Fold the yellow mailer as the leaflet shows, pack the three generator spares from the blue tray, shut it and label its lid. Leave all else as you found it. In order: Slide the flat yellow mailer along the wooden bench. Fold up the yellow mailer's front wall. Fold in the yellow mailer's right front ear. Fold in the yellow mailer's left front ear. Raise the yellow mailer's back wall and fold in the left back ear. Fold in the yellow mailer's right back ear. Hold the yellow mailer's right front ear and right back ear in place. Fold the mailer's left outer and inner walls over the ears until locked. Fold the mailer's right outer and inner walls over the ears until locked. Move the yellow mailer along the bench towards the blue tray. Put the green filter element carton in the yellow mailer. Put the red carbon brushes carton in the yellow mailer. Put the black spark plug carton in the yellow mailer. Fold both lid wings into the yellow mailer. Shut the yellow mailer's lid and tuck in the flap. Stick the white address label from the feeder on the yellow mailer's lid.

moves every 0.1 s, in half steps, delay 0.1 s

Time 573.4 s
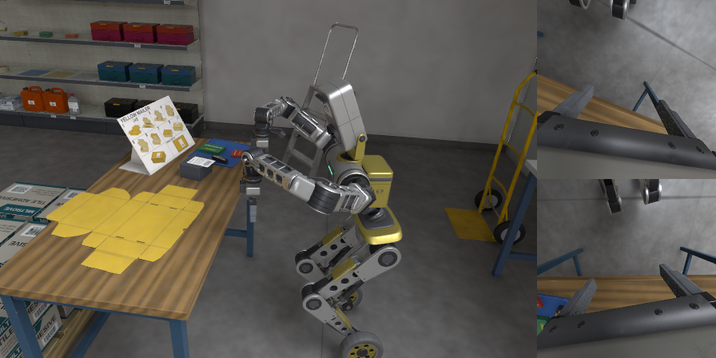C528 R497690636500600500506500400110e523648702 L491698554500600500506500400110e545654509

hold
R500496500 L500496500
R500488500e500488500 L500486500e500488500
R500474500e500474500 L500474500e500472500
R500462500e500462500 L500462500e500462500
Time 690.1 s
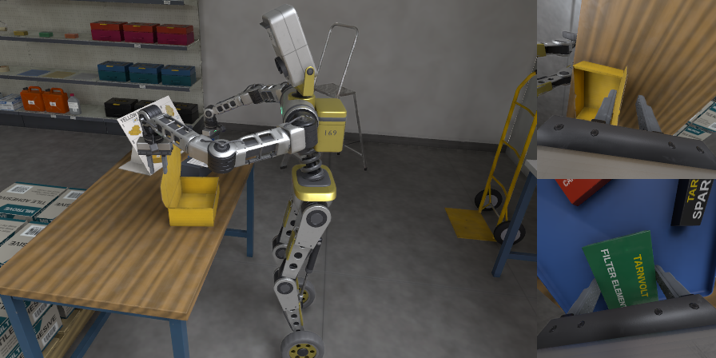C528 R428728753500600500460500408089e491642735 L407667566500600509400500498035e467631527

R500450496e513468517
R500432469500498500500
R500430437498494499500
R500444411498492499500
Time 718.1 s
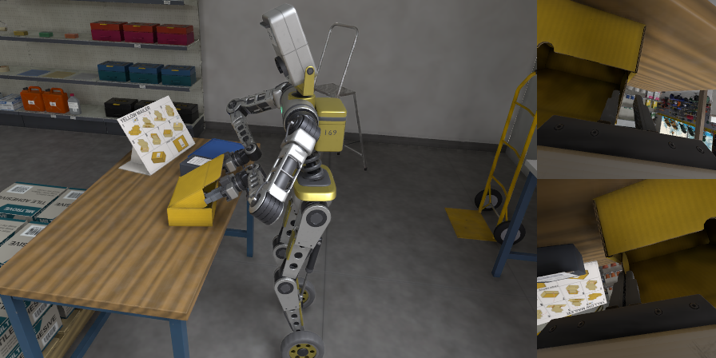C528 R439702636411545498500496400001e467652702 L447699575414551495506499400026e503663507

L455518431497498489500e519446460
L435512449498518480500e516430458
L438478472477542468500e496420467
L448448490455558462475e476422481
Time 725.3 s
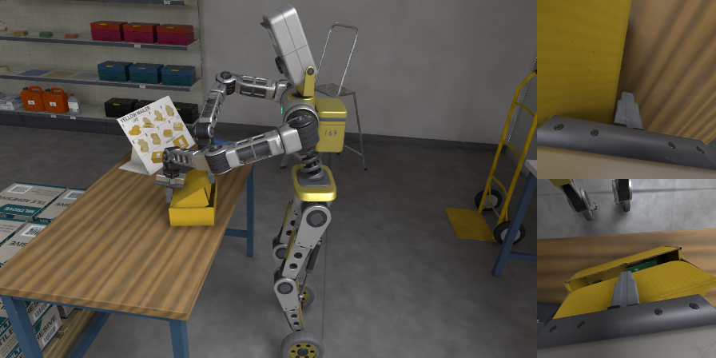C528 R448700609510599490501490401000e457615678 L402721605483598501402483498000e462648557

R497528501498500515500 L494528499
R500526500498500515500 L495528497
R512512500 L495526497
R525496501500502504500 L495526497
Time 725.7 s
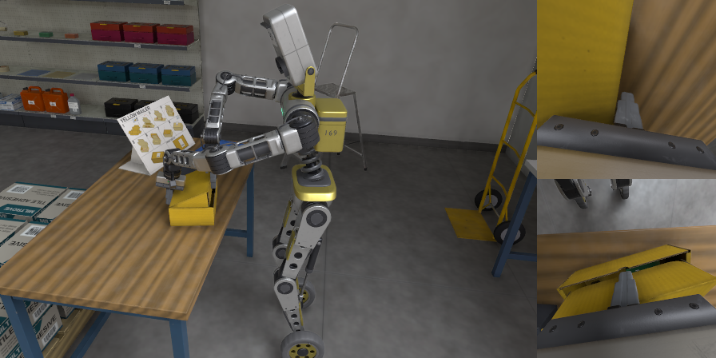C528 R449706609499599489503489401000e457614676 L401723605482598501402482498000e462649558

R534488502e503478495 L495526497
R536488503e504474493 L495522497
R523492500e502486497 L495522497
R507498500 L495522497
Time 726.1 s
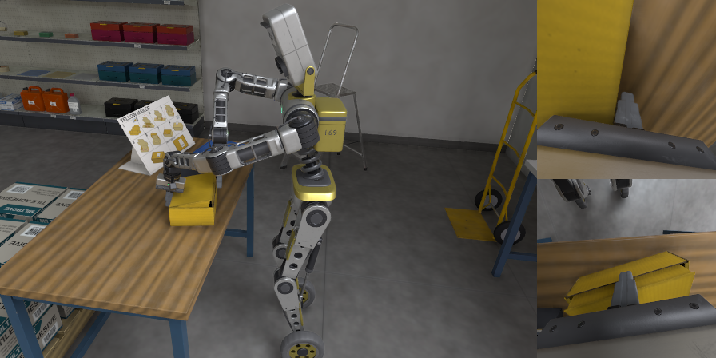C528 R455704609497599489503489401000e457610676 L401726605481598500402481498000e463650559

R500502500501500498500 L495524497
L495524497
L497520498
hold
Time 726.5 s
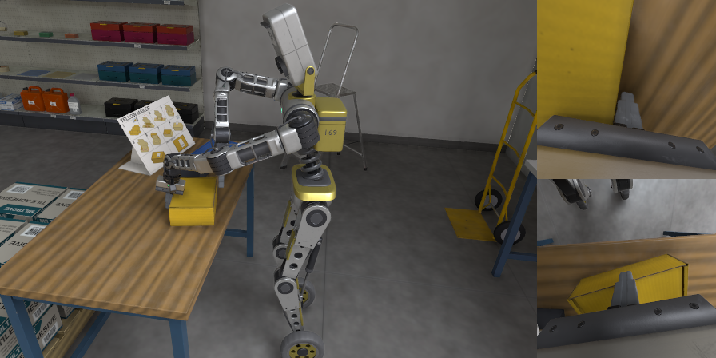C528 R457704609497599489502490401000e457610675 L400728605480598500402480498000e463651561

hold
hold
L497514498
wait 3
R500486523 L495468497
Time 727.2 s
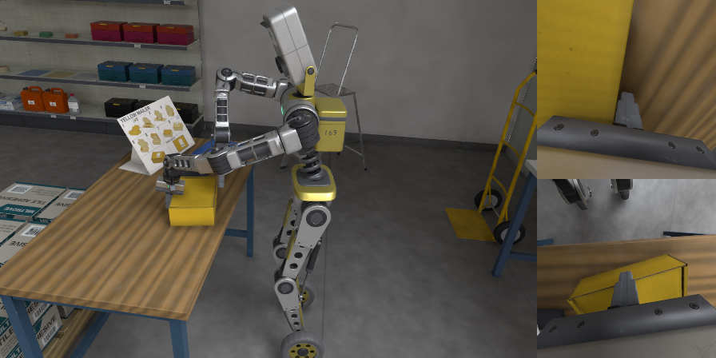C528 R457704609497599489503490401000e457610675 L400728605481598500402481498000e463651561

R500472551502498501540 L494422499
R499466583511488509540 L493388500500498504500
R500472605522478518532e521446550 L500390496500494500536
R492488603530468525500e520448521 L509412477504474498500
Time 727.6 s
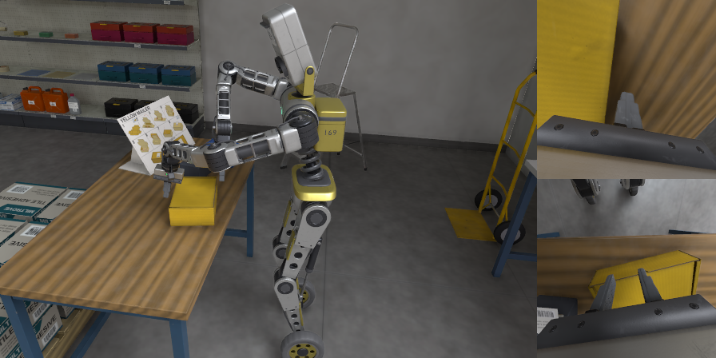C528 R456699622493600494509495401047e459605684 L400711605479598500402479497000e461645556

R486504590536462529500e509474501 L521438461506452494500e500466453
R484514577537460532500e497512501 L526460453508440491500
R486516571537460532500e490536513 L527472451511436490500
R485516568539460533500e487554513 L527478451511434490500
